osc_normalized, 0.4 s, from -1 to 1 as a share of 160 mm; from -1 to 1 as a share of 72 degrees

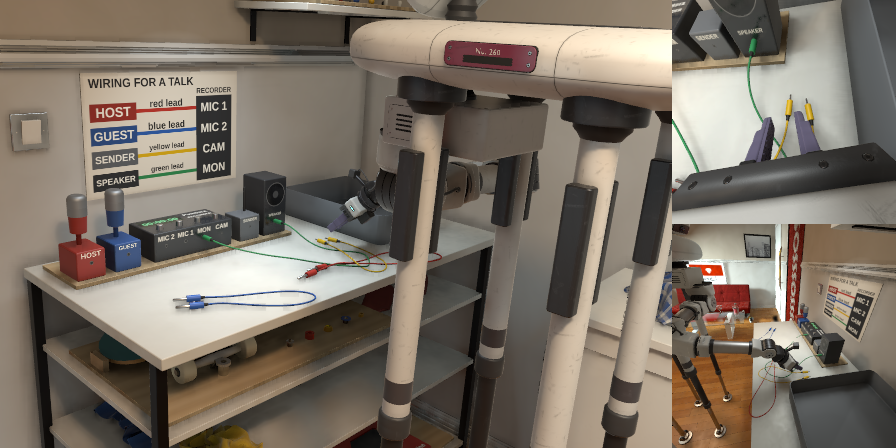R 722 -326 65, 69 18 -70, 24 -97 -1, 29. Base. Camera -467 974 600, 65 -71 -29, -73 -69 5

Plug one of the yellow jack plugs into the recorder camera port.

[0.024, 0.000, -0.020, 0.000, 0.000, -0.021, 0.47, 0.000, 0.000, 0.000]
